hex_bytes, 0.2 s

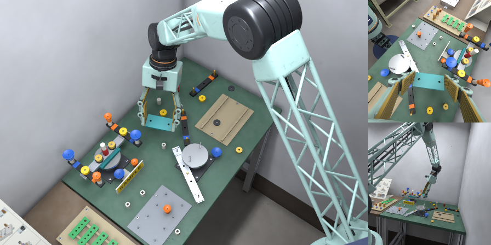R -108 1146 756, -11 94 -33, -97 -3 22, 99. Base. Camera 1312, -1 84 55, 100 1 0

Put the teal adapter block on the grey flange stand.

89869E82D9D78304AA7FB800800800
